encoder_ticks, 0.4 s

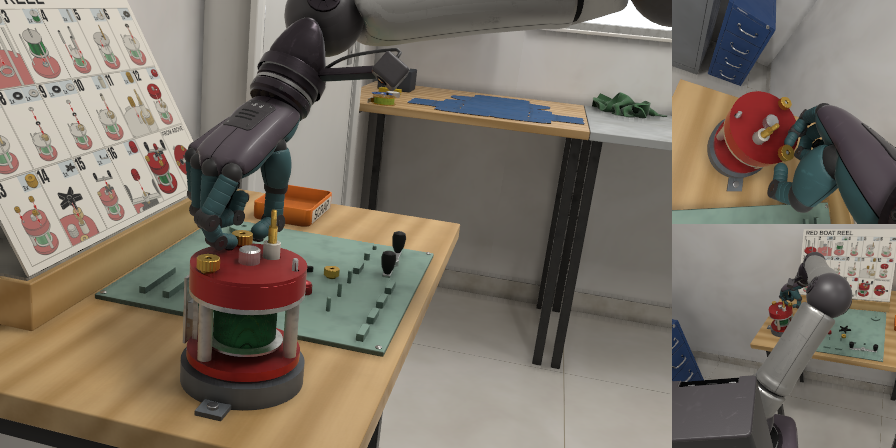R joints 58 45 58 76 -5 57 -62, 602 -119 102, 0 0 -100, 67 74 0, 12, tips 17 28 106, 18 66 108, 6 43 74, -10 40 66, -21 39 59. Torso joints 520. Base. Camera 588 554 339, -10 -95 -29, -99 8 8
2706,2560,2709,2913,1992,2697,1347,12,17,28,106,18,66,108,6,43,74,-10,40,66,-21,39,59,520,0,0,2048

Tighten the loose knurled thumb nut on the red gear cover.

2701,2563,2710,2907,1990,2703,1344,11,18,29,107,17,66,108,6,43,74,-10,40,66,-22,39,59,520,0,0,2048
